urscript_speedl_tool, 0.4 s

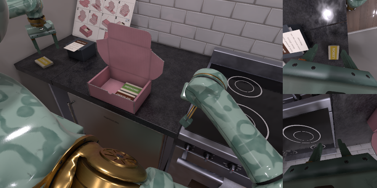R 209 414 411, 28 77 58, -90 0 43, 50. L -445 437 779, 0 100 2, -80 1 -60, 76. Base. Camera 548, 2 68 73, 100 -3 0

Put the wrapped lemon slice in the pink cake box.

speedl(in_tool([0.000, 0.000, 0.000, 0.00, 0.00, 0.00]), a=5) # right
rq_move(139) # right
speedl(in_tool([-0.145, 0.068, 0.002, -0.04, 0.05, -0.51]), a=5) # left
rq_move(87) # left
set_base([0.000, 0.000, 0.000])
